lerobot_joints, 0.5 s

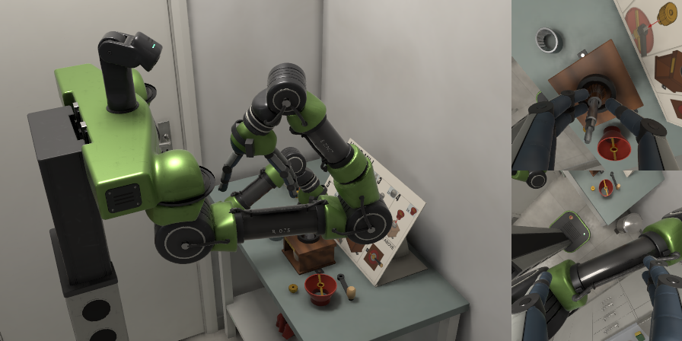R joints 14 81 134 -14 109 9, 245 -232 1384, 6 1 -100, 84 -54 4, 126, tips 0 -75 146, 12 74 147, -12 74 147. L joints -4 15 109 18 -92 154, 564 158 907, -6 4 -100, 81 -58 -7, 24, tips 0 21 146, 12 -20 147, -12 -20 147. Torso joints 589. Base. Camera -143 -1225 2103, 30 79 -54, 92 -38 -4
{"right_j1.pos": 14.0, "right_j2.pos": 80.6, "right_j3.pos": 133.8, "right_j4.pos": -13.9, "right_j5.pos": 109.4, "right_j6.pos": 8.9, "right_grip.pos": 100, "right_thumb_x.pos": 0.0, "right_thumb_y.pos": -74.9, "right_thumb_z.pos": 145.6, "right_index_x.pos": 11.5, "right_index_y.pos": 73.6, "right_index_z.pos": 146.7, "right_middle_x.pos": -11.5, "right_middle_y.pos": 73.6, "right_middle_z.pos": 146.7, "left_j1.pos": -3.9, "left_j2.pos": 14.7, "left_j3.pos": 108.9, "left_j4.pos": 18.2, "left_j5.pos": -91.7, "left_j6.pos": 154.2, "left_grip.pos": 19, "left_thumb_x.pos": 0.0, "left_thumb_y.pos": 20.9, "left_thumb_z.pos": 145.6, "left_index_x.pos": 11.5, "left_index_y.pos": -20.0, "left_index_z.pos": 146.5, "left_middle_x.pos": -11.5, "left_middle_y.pos": -20.1, "left_middle_z.pos": 146.8, "t1.pos": 588.9, "forward.pos": 0.0, "left.pos": 0.0, "turn_left.pos": 0.0}

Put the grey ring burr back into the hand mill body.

{"right_j1.pos": 13.9, "right_j2.pos": 80.7, "right_j3.pos": 133.8, "right_j4.pos": -13.9, "right_j5.pos": 109.3, "right_j6.pos": 8.9, "right_grip.pos": 100, "right_thumb_x.pos": 0.0, "right_thumb_y.pos": -74.8, "right_thumb_z.pos": 145.6, "right_index_x.pos": 11.5, "right_index_y.pos": 73.6, "right_index_z.pos": 146.8, "right_middle_x.pos": -11.5, "right_middle_y.pos": 73.6, "right_middle_z.pos": 146.8, "left_j1.pos": -0.4, "left_j2.pos": 20.1, "left_j3.pos": 118.1, "left_j4.pos": 18.9, "left_j5.pos": -104.7, "left_j6.pos": 159.2, "left_grip.pos": 31, "left_thumb_x.pos": 0.0, "left_thumb_y.pos": 29.0, "left_thumb_z.pos": 145.6, "left_index_x.pos": 11.5, "left_index_y.pos": -28.3, "left_index_z.pos": 146.5, "left_middle_x.pos": -11.5, "left_middle_y.pos": -28.0, "left_middle_z.pos": 146.9, "t1.pos": 588.9, "forward.pos": 0.0, "left.pos": 0.1, "turn_left.pos": 0.0}
